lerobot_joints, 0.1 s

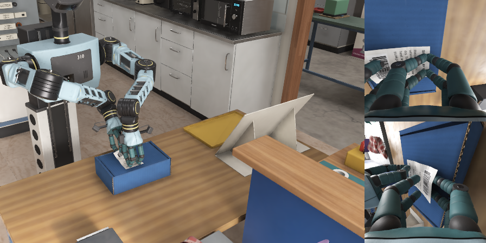R joints 99 8 -119 114 -132 87 128, 462 -25 102, 69 -17 -70, -69 14 -71, 19, tips 19 -17 131, 19 18 131, -19 17 131, -19 -17 131. L joints 83 0 -92 59 -101 80 46, 547 -48 93, 12 -3 -99, 96 -25 13, 0, tips 19 7 130, 19 -2 129, -19 -3 129, -19 6 130. Torso joints 668. Base. Camera 1469 -844 890, -58 67 -45, 75 67 3
{"right_j1.pos": 99.1, "right_j2.pos": 8.3, "right_j3.pos": -119.1, "right_j4.pos": 113.8, "right_j5.pos": -131.9, "right_j6.pos": 87.4, "right_j7.pos": 127.6, "right_grip.pos": 17, "right_thumb_x.pos": 18.5, "right_thumb_y.pos": -17.0, "right_thumb_z.pos": 131.0, "right_index_x.pos": 18.6, "right_index_y.pos": 18.0, "right_index_z.pos": 131.0, "right_middle_x.pos": -18.6, "right_middle_y.pos": 17.0, "right_middle_z.pos": 131.1, "right_ring_x.pos": -18.6, "right_ring_y.pos": -16.7, "right_ring_z.pos": 130.8, "left_j1.pos": 83.0, "left_j2.pos": -0.2, "left_j3.pos": -91.6, "left_j4.pos": 59.4, "left_j5.pos": -100.7, "left_j6.pos": 79.8, "left_j7.pos": 46.0, "left_grip.pos": 0, "left_thumb_x.pos": 18.5, "left_thumb_y.pos": 7.2, "left_thumb_z.pos": 130.0, "left_index_x.pos": 18.6, "left_index_y.pos": -2.1, "left_index_z.pos": 128.8, "left_middle_x.pos": -18.6, "left_middle_y.pos": -3.0, "left_middle_z.pos": 128.9, "left_ring_x.pos": -18.6, "left_ring_y.pos": 6.2, "left_ring_z.pos": 129.9, "t1.pos": 667.6, "forward.pos": 0.0, "left.pos": 0.0, "turn_left.pos": 0.0}

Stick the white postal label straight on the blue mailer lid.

{"right_j1.pos": 99.8, "right_j2.pos": 9.5, "right_j3.pos": -117.0, "right_j4.pos": 119.4, "right_j5.pos": -128.8, "right_j6.pos": 89.6, "right_j7.pos": 129.6, "right_grip.pos": 32, "right_thumb_x.pos": 18.5, "right_thumb_y.pos": -25.0, "right_thumb_z.pos": 131.0, "right_index_x.pos": 18.6, "right_index_y.pos": 31.0, "right_index_z.pos": 131.0, "right_middle_x.pos": -18.6, "right_middle_y.pos": 25.0, "right_middle_z.pos": 131.1, "right_ring_x.pos": -18.6, "right_ring_y.pos": -25.7, "right_ring_z.pos": 130.8, "left_j1.pos": 82.3, "left_j2.pos": -1.1, "left_j3.pos": -92.0, "left_j4.pos": 57.5, "left_j5.pos": -100.8, "left_j6.pos": 79.4, "left_j7.pos": 45.2, "left_grip.pos": 0, "left_thumb_x.pos": 18.5, "left_thumb_y.pos": -14.0, "left_thumb_z.pos": 118.4, "left_index_x.pos": 18.6, "left_index_y.pos": 25.9, "left_index_z.pos": 108.8, "left_middle_x.pos": -18.6, "left_middle_y.pos": 26.0, "left_middle_z.pos": 108.9, "left_ring_x.pos": -18.6, "left_ring_y.pos": -25.2, "left_ring_z.pos": 109.3, "t1.pos": 666.6, "forward.pos": 0.0, "left.pos": 0.0, "turn_left.pos": 0.0}
